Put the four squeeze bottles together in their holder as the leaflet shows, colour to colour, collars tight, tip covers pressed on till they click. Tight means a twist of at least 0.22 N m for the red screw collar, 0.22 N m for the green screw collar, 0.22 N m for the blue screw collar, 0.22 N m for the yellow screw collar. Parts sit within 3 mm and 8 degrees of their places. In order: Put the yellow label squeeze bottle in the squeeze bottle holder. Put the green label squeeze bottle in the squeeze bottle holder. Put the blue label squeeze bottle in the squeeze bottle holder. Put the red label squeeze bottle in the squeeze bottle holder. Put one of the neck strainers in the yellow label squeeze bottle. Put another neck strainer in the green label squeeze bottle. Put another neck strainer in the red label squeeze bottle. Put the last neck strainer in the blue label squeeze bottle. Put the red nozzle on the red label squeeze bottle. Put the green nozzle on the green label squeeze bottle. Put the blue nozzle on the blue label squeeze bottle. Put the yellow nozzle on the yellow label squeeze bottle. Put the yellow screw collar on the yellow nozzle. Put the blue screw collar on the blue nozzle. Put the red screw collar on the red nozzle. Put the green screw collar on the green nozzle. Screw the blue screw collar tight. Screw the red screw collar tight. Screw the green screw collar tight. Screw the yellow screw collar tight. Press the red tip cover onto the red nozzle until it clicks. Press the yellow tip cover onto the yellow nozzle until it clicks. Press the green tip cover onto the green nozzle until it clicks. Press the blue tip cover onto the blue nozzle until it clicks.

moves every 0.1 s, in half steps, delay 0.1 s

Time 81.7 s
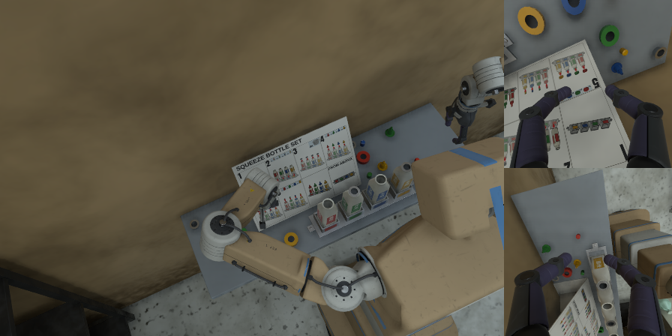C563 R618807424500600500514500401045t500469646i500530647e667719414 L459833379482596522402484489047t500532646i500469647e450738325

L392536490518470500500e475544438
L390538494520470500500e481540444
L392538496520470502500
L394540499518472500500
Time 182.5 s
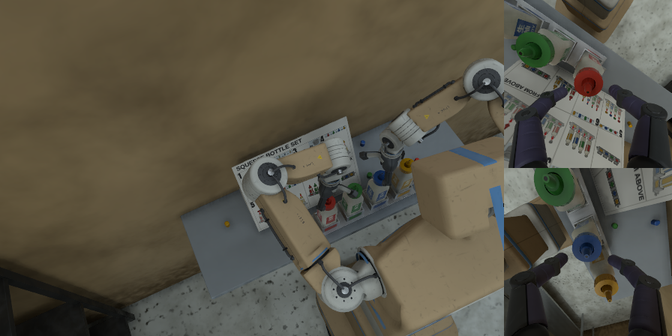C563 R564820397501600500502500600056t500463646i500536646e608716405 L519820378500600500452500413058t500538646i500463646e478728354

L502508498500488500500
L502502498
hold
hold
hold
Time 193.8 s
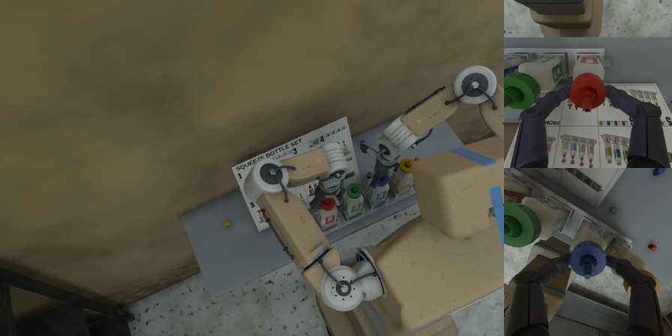C563 R563829397500600500571500570042t500471645i500529646e606726408 L519829378500600500406500466042t500530646i500471646e478734356

R500502498500614500500 L500502498500616500500
R500502498500612502500 L500502498500612502500e510480501
R502502498500614500500 L502502500500614500500
R502502498500614500500 L502502498500612500500
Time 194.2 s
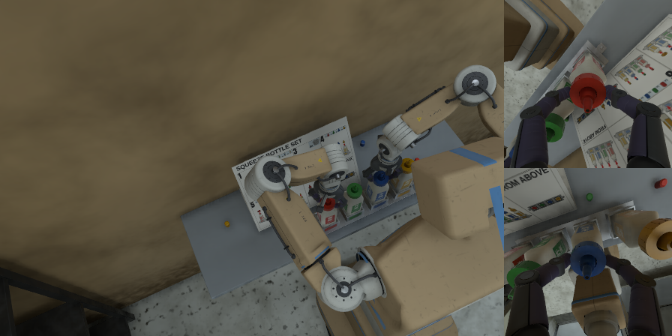C563 R563829397500600500600500495042t500471645i500529646e608731411 L519829378500600500412500547042t500529646i500471646e479731356

R500502498500614500500 L500502498500612500500
R500502498502614500500e502514504 L502502498502614500500e512480501
R502502498500614500500e500500500 L502502498502616500500
R500502498500612500500 L500502498500614500500
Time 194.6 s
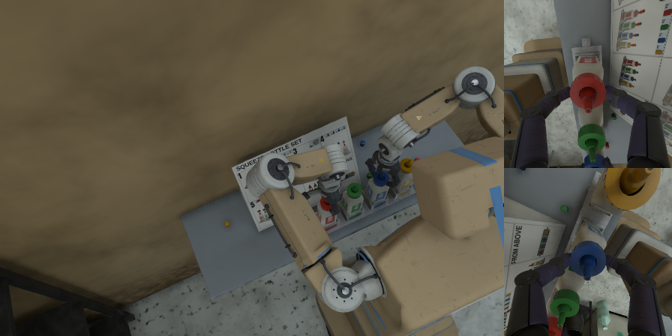C563 R563829397500600500564500423042t500471645i500529646e609736413 L519829378500600500475500597042t500529646i500471646e481728356

R500502498500614500500e502504502 L500502500500614500500
R500500498500616500500e498496498 L502502500500616500500
R502502498500616500500 L502502498502616500500
R502502498500612500500e500500500 L502502498502612500500
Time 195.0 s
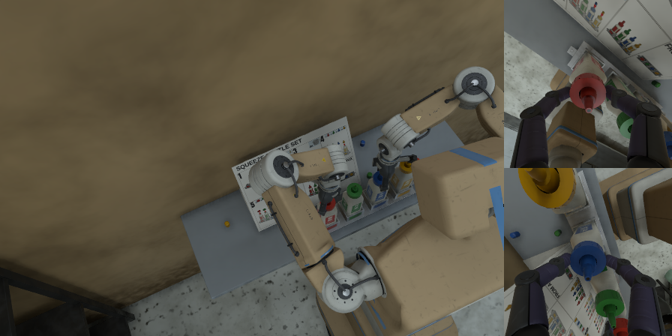C563 R563829397500600500487500401042t500471645i500529646e609736413 L519829378500600500554500584042t500529645i500471646e483725356

R502502498500612500500e500498500 L500502500500612500500
R500502498500614500500e498494498 L500502498500614500500e506492501
R500500498500616500500e500498500 L500502498500616500500e498500498
R500500498500616500500e500502500 L502502498500616500500
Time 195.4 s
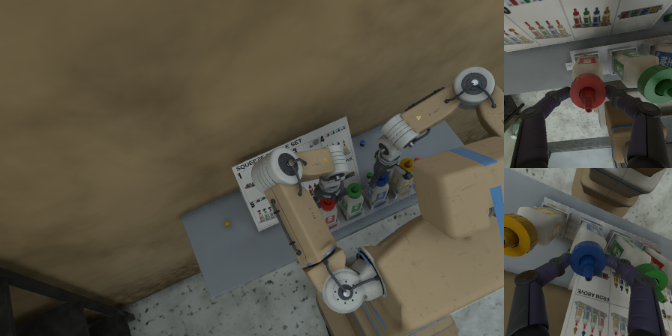C563 R563829397500600500419500442042t500471645i500529646e609736413 L519829378500600500598500518042t500529645i500471646e485722357

R502502498500614500500e500498500 L502502498500612500500e500498500
R502502498500608500500 L500502498500608500500e494502499
R502500498502566500500 L500502498500568500500
R502500498500528500500 L502502500500528500500
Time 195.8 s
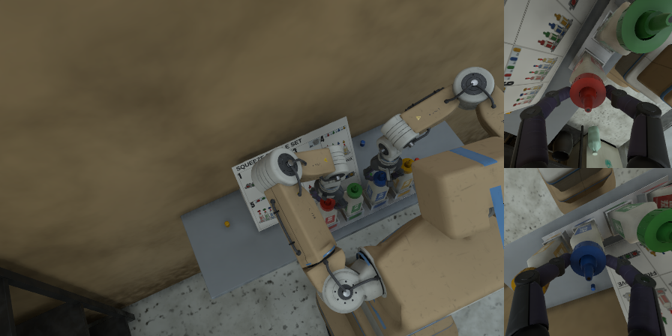C563 R563829397500600500401500514042t500471645i500529646e608737413 L519829378500600500583500445042t500529645i500471646e485723357

hold
R500502498500500500500
Rt500518495i500474492 L500500498t500482495i500526492
Rt500506499i500491499 Lt500494499i500509498
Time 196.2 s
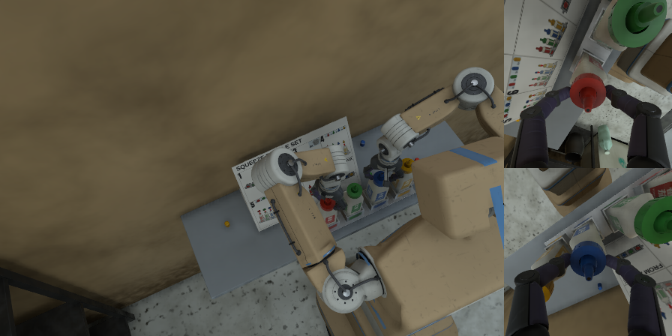C563 R563829397500600500402500519042t500471645i500529646e609737413 L519829378500600500580500441042t500529645i500471646e485723357

Rt500499500i500501500 Lt500501500i500499500
Rt500497500i500503500 Lt500503500i500497500
Rt500496500i500504500 Lt500504500i500496500
hold
Lt500502500
Rt500498500i500502500 Li500498500
R502500498500492500500 L502502498500492500500t500501500
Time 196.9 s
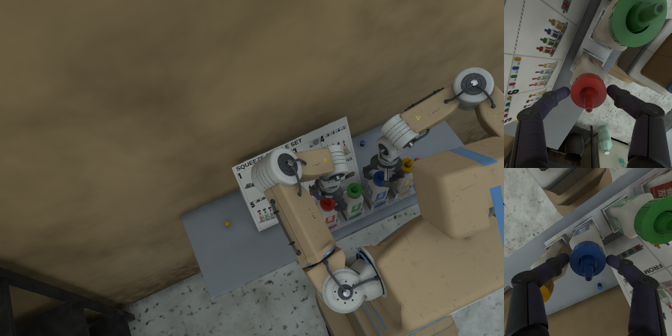C563 R563829397500600500402500519051t500466646i500533646e609737413 L519829378500600500580500441051t500534646i500466646e485723357

R502500498500454500500 L502502498500454500500t500501500
R502502498500414500500i500501500 L502502498500412500500
R500502498500392500500e495476492 L500502498502392500500
R500500500500386500500 L500502498502388500500
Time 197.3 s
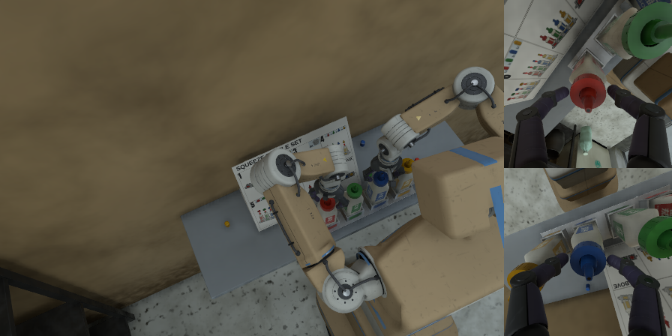C563 R564829397500600500401500488054t500464646i500535646e608736413 L519829378500600500595500469053t500535646i500465646e484724357

R502500498500384500500 L502502498500386500500
R500502498500384500500 L502502498500384500500e490510499
R500502498500384500500 L502502498500384500500
R502500498500386500500e493472487 L502500498500386500500
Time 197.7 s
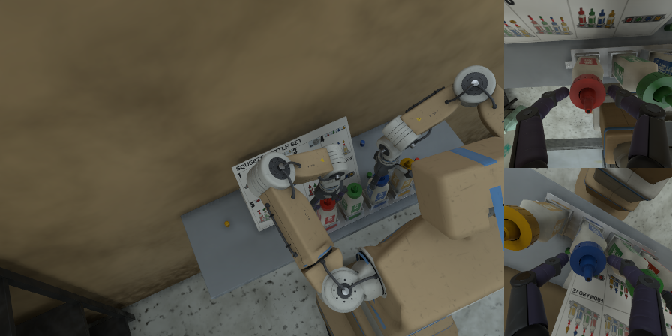C563 R563829397500600500441500419054t500464646i500535646e607731411 L519829378500600500588500547053t500536646i500465646e481728356

R502500498500386500500 L500500498500386500500i500499500
R502502498500384500500 L500502498500384500500
R500502498500386500500 L500502498500386500500
R502502500500386500500e491474483 L502502498500384500500e496512500
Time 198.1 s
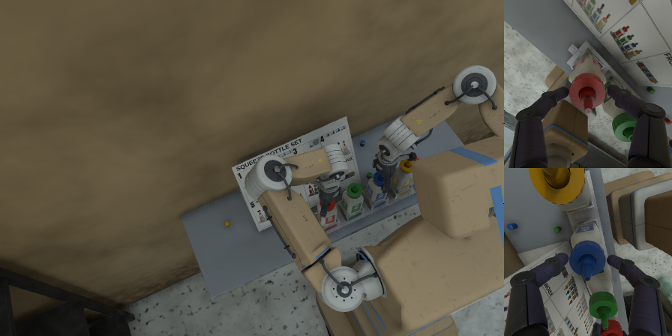C563 R563829397500600500519500402054t500464646i500535646e606727408 L519829378500600500525500597054t500536646i500465646e479731356

R502500498500386500500e495482488 L502502498500386500500
R500500498500386500500 L502502498500386500500
R500500498500384500500e500498500 L502502498500384500500
R502502500500388500500 L500500498500386500500
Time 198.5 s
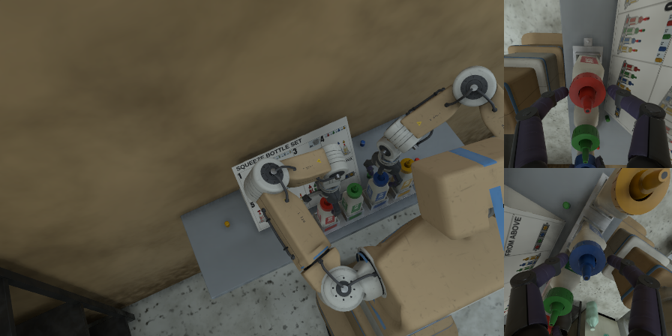C563 R563829397500600500585500448054t500464646i500535646e604723405 L519829378500600500445500584054t500536646i500465646e478734356

R502502498500384500500e505504507 L500500498498384500500
R500502498500386500500 L502502498498388500500e498504500
R500502498500384500500e504502502 L502502498500384500500e506492503
R502500498500388500500 L502502498500388500500
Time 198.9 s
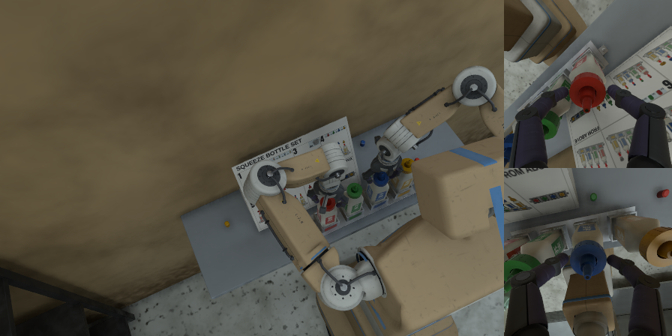C563 R563829397500600500596500527054t500464646i500535646e604723406 L519829378500600500401500517054t500536646i500465646e477736356

R502500498500388500500e502500502 L502500498500386500500
R502502498500386500500e502502502 L500502498500386500500e500498500
R502502500500384500500e504504504 L500502498500384500500e504490500
R502502500500392500500 L502502498500392500500
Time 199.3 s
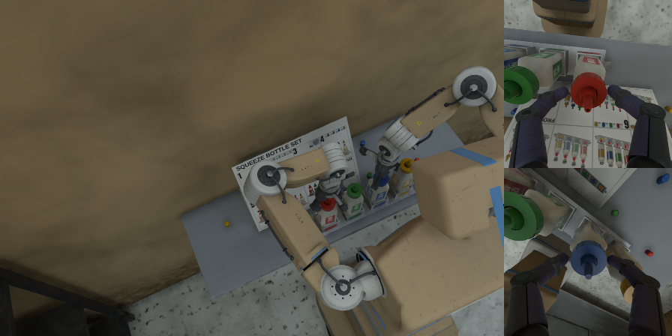C563 R563829397500600500547500588054t500464646i500535646e604723406 L519829378500600500420500440054t500536646i500465646e477736356

R500502498500432500500 L502500498500432500500
hold
R502500498500496500500 L500502498500496500500
Rt500505500i500495500 Lt500495500i500505500
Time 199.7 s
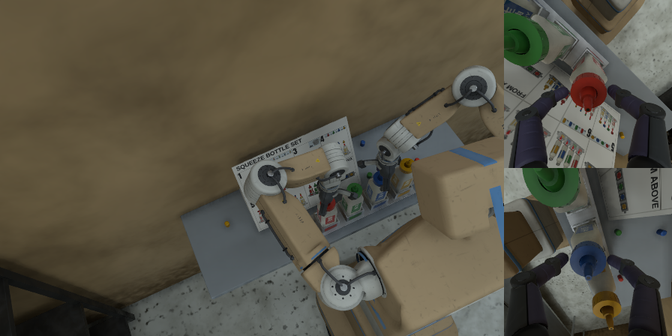C563 R563829397500600500497500600054t500464646i500535646e604723405 L519829378500600500460500408054t500536646i500465646e477737356

hold
Lt500495500
Rt500505500i500495500 Lt500495500i500505500
Rt500508499i500488498 Lt500499500i500501500
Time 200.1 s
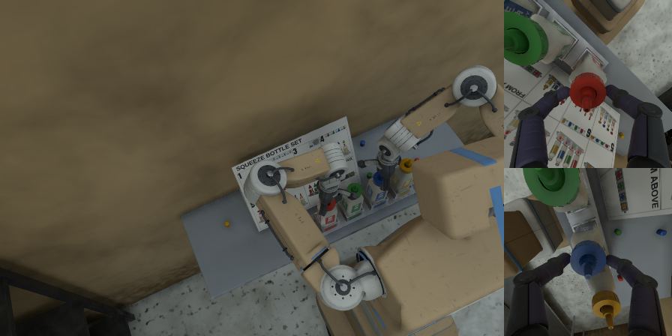C563 R564829397500600500497500600046t500469646i500531646e604722405 L519829378500600500460500408046t500531646i500468646e477737356

Rt500516496i500476493 Lt500491498i500514497
Rt500523492i500466487 Lt500483495i500526492
Lt500477492i500534487
R500502498500508500500t500524492i500466487 L502500498500508500500t500477492
R500502498500546500500 L502500498500546500500t500476492i500533487
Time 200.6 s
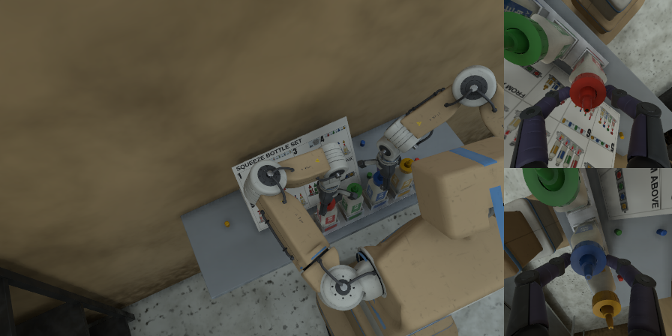C563 R564829397500600500497500600042t500471646i500530646e604722405 L519829378500600500460500408042t500530646i500471646e477737356

R502502498500586502500 L502502498500588500500e506484501
R502502498500608502500 L502502500500610500500
R502502498500614500500 L502502500500614500500
R500502498500616500500 L500500498500614500500
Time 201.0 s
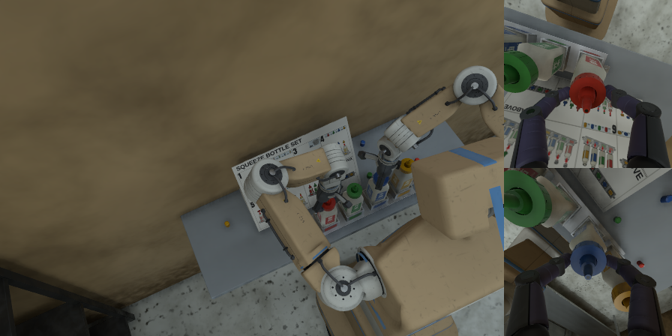C563 R564829397500600500555500583042t500471646i500530646e606727408 L519829378500600500414500448042t500529645i500471646e478734356

R500502498500616500500 L500500498502614500500e506480499
R502502498500612500500 L502502498502614500500
R502502498500614500500 L502502498500614500500
R500502498500616500500 L502502498500616500500
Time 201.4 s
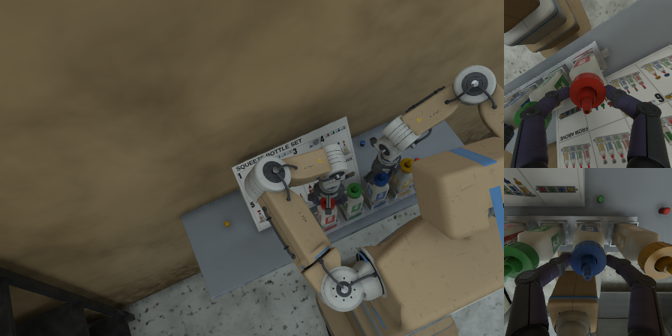C563 R563829397500600500599500516042t500471646i500530646e608732411 L519829378500600500404500528042t500529645i500471646e479731356

R500502498500616500500e501518506 L500502498500616500500e512480501
R502502498502614500500 L502500498500616500500
R502502498502614500500 L502500498500614502500
R502502498500616500500e505516507 L500500498502616500500
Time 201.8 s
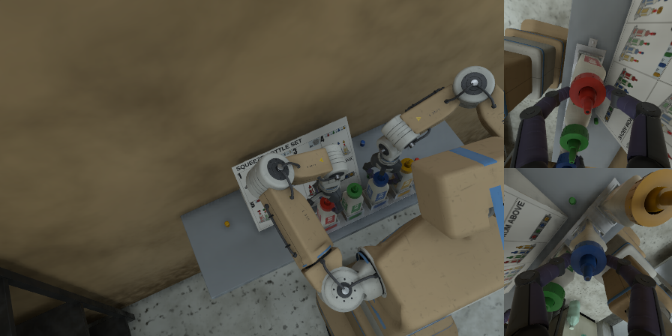C563 R563829397500600500585500447042t500471646i500530646e608735412 L519829378500600500446500584042t500529645i500471646e481728357

R502502498500614500500e500502500 L500500498502614500500
R500502498500614500500e500498500 L500502498500614500500
R500502498500614500500e498494498 L502502500500614500500
R502502498500616500500 L502500500500616500500
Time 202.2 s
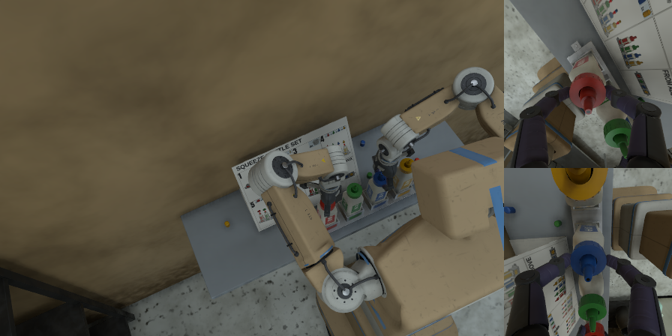C563 R563829397500600500519500402042t500471646i500530646e608737413 L519830378500600500525500597042t500529645i500471646e483725357

R502502498500616500500e498498498 L500500498502616500500
R502502498500614500500 L500502498502614500500e506496501
R500502498500616500500e500496500 L500502498500616500500
R500502498500614500500e500498500 L500500500500614500500
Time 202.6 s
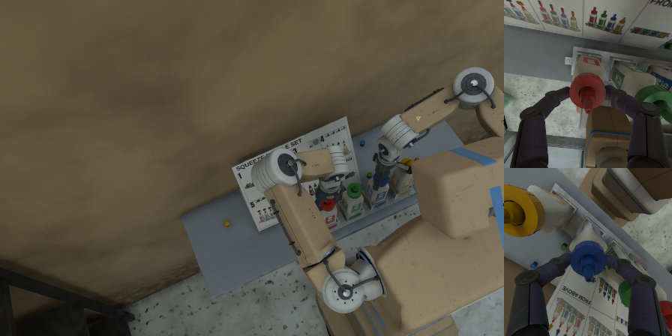C563 R564829397500600500441500419042t500471646i500530646e608737413 L519830378500600500588500547042t500529645i500471646e485723357

R500502498502616500500e500500500 L500500500500616500500e498504500
R502502498502616500500e500500500 L502502498500616500500
R502502498500608500500 L502502498500608500500
R502502498500570500500 L500500498500570500500
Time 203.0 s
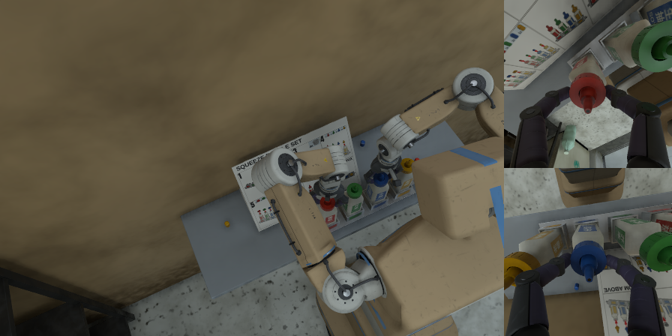C563 R563830397500600500400500499042t500471646i500530646e608738413 L519830378500600500591500458042t500529645i500471646e486722357

R500502498500526500500 L500500498500526500500
hold
hold
Rt500518495i500473492 Lt500482495i500526492
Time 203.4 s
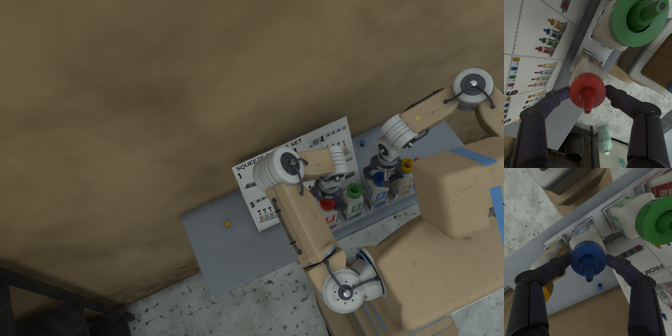C563 R563830397500600500402500519044t500470646i500530646e609739413 L519830378500600500580500441043t500530646i500470646e486722357

Rt500506499i500491498 Lt500494499i500509498
Rt500499500i500501500 Lt500501500i500499500
Rt500497500i500503500 Lt500503500i500497500
Rt500496500i500504500 Lt500504500i500496500
hold
L502502498
Rt500498500i500502500 Lt500501500
R502502498500494500500 L502502498500492500500t500502500i500499500
R502502498500456500500e500486498 L500502498500454500500i500499500
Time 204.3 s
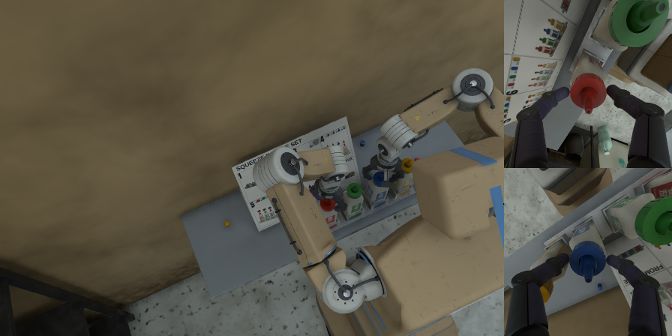C563 R563830397501600500402500519052t500465646i500534646e608739413 L519830378500600500580500441051t500534646i500466646e486722357

R502500498500412500500 L500502498500414500500
R500500498500390500500 L502502498500390500500
R500502498500384500500e495474492 L502500500502384500500
R502502498500386500500 L500500500502386500500
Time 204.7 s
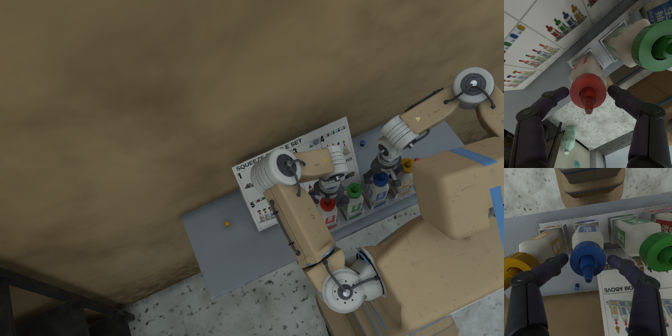C563 R563830397500600500405501469054t500464646i500535646e608735412 L519830378500600500599500488054t500536646i500465646e484724357

R502500498500386500500 L500502496500386500500
R500500498500386500500e495474490 L502502498500386500500
R502500500500384500500 L502502498500384500500
R502502498500384500500 L502502498500384500500e494510499
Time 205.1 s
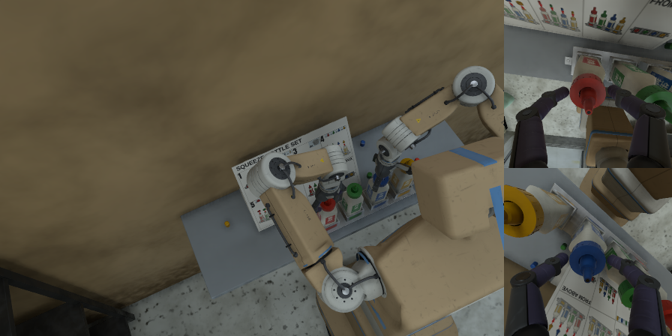C563 R563830397500600500458500409054t500464646i500535646e607730410 L519830378500600500577500564054t500536646i500465646e481728357

R500502498500386500500 L500502498500386500500
R500502498500386500500e491474485 L502502498500386500500
R502502498500386500500 L502502498500386500500
R502500498500384500500e497486492 L502502498500386500500
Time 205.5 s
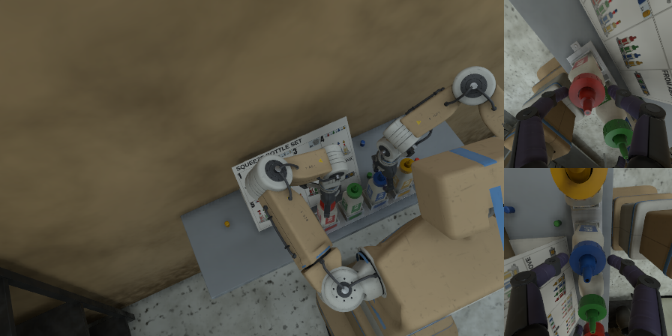C563 R563830397500600500538500408054t500464646i500535646e605726407 L519830378500600500505500600054t500536646i500465646e480731356

R502500498500384500500 L500502498500384500500
R500500498500388500500e502498500 L500500498500386500500
R500502500500388500500 L502500498500388500500
R502502500500386500500e502502502 L502502498500386500500e498510502
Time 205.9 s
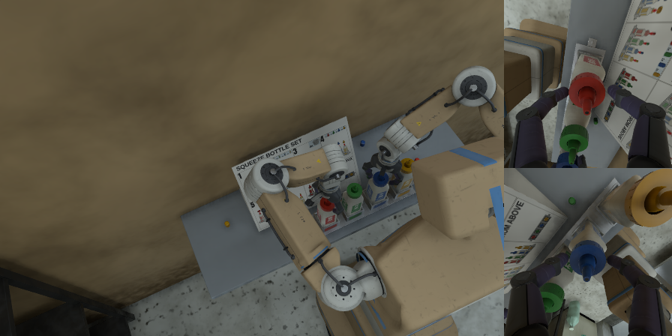C563 R563830397500600500597500475054t500464646i500535646e604724406 L519830378500600501423500564054t500536646i500465646e478735356

R502502498500384500500e502502502 L502502498498384500500
R502502498500388500500e504504504 L502502498500386500500
R500502498500386500500 L500502498500386500500e502496500
R500500498500386500500e500498500 L502502498500386500500
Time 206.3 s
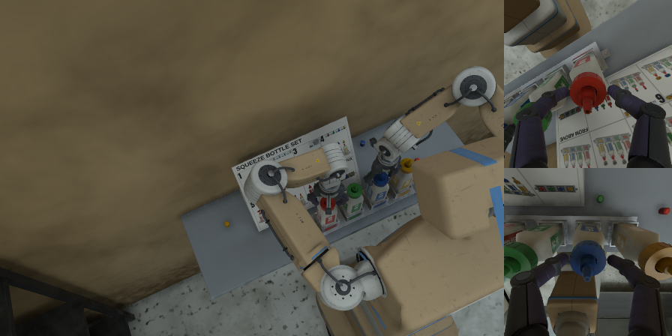C563 R564830397500600500589500546054t500464646i500535646e604724406 L519830378500600500400500496054t500536646i500465646e477737356

R502500498500384500500 L502500498500386500500
R502502500500386500500e504502502 L502502498500386500500e498504500
R502502500500394500500 L500502498500394500500e504490500
R502502498500432500500 L500500498500432500500
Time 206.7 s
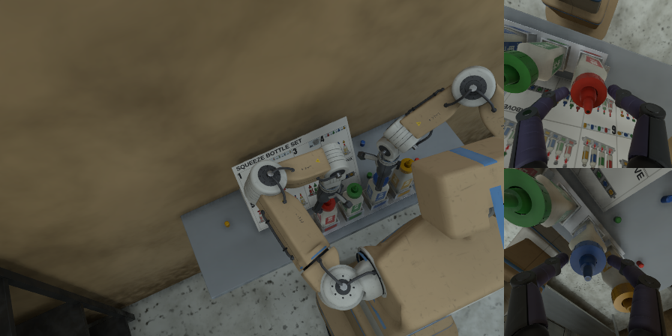C563 R563830397500600500527500596054t500464646i500535646e604724406 L519830378500600500435500424054t500536646i500465646e477737356

hold
L502502498
Rt500505500i500495500 L502502500500500500500t500495500i500505500
hold
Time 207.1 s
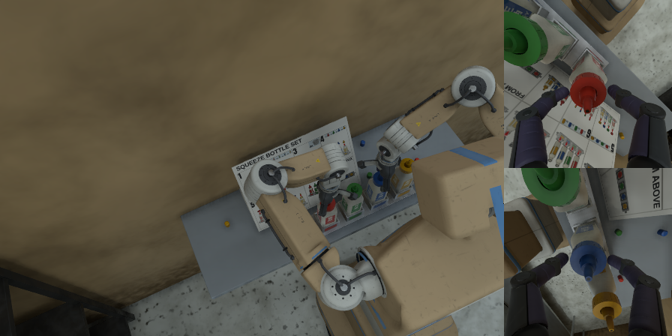C563 R564830397500600500497500600054t500464646i500535646e604723405 L519830378500600500460500408054t500536646i500465646e477736356

Rt500505500 Lt500495500
Rt500505500i500495500 Lt500495500i500504500
Rt500501500i500499500 Lt500497499i500505499
Rt500509498i500486497 Lt500488497i500518496
Rt500517495i500474492 Lt500480494i500530490
Rt500523492i500466487 Lt500477492i500533487
R500502498500506500500 L500502498500508500500t500476492i500534487
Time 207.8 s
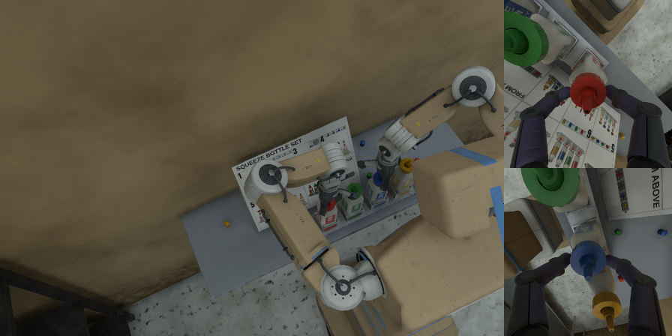C563 R564830397500600500497500600043t500470646i500530646e604723405 L519830378500600500460500408042t500530646i500471646e477736356

R500502498500544500500t500524492i500466487 L500502498500546500500t500476492
R500500498500588502500 L502500498500588500500e508484501
R502502498500610502500 L502500498500608500500
R502502498500614500500 L502502498500614500500
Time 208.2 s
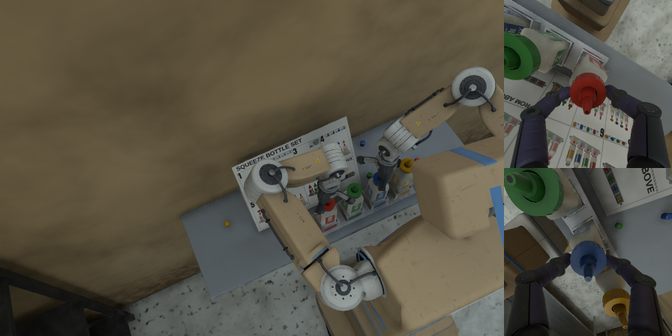C563 R563830397500600500528500596042t500471646i500529646e605725407 L519830378500600500434500425042t500530645i500471646e478735356

R500502498500614500500 L500502498502616500500e510484501
R500502498502614500500 L500502498502614500500
R502502498500616500500 L500500498500616500500
R502502498500616500500 L502500498500616500500e512482501
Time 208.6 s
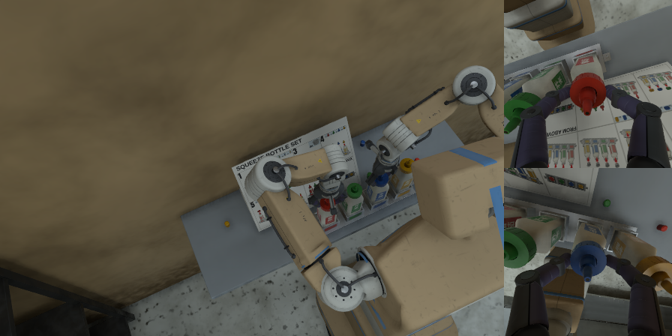C563 R563830397500600500589500546042t500471646i500529646e606730410 L519830378500600500400500497042t500530645i500471646e479732356

R502502498500616500500 L502502498500614502500
R502502498500616500500 L500502498500616502500
R500502498500614500500 L500502498500614500500
R500502498500614500500 L500500498500614500500e512480499
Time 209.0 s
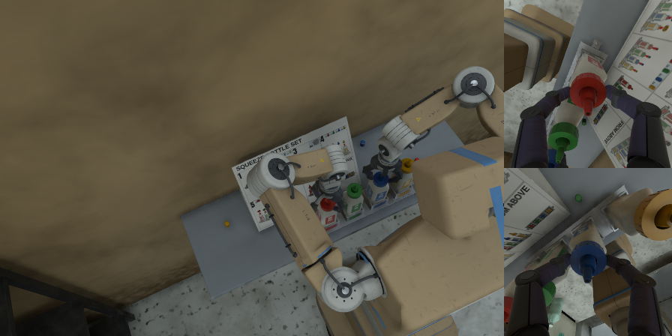C563 R564830397500600500594500465042t500471646i500529646e608735412 L519830378500600500430500572042t500530645i500471646e481729357

R500502498500614500500e504510504 L502500500500616500500
R502502498500614500500e498496498 L502502500502614500500
R502502498502616500500 L500502498502616500500
R502502498500616500500e498498498 L500502498500616500500
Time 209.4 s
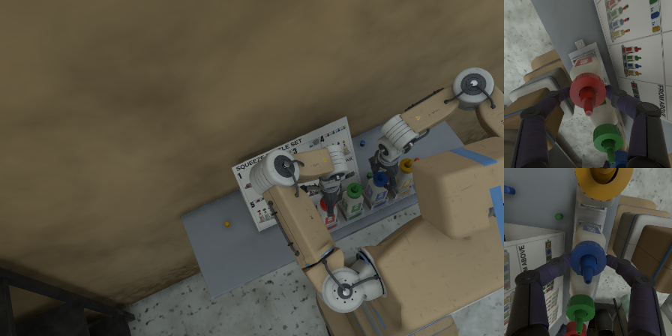C563 R563830397500600500539500408042t500471646i500529646e609737413 L519830378500600500504500600041t500529645i500471646e484725357

R502502498500614500500 L502500500500614500500e506492501
R500502498500612500500e498492498 L502500500502612500500
R500502498500616500500 L500502498502616500500e500496498
R502500498500616500500e500496500 L500502498500616500500e498504500
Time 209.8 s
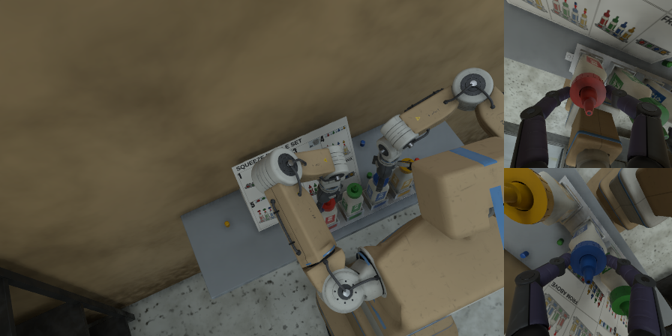C563 R563830397500600500459500409042t500471646i500529646e608738413 L519830378500600500576500565041t500529646i500471646e485723357

R502502498500616500500e500498500 L502502498500616500500
R500502498500614500500 L502502498500614500500e500496500
R500502498500616500500e500500500 L502502498500616500500e496504500
R502502498500608500500 L500502498500608500500
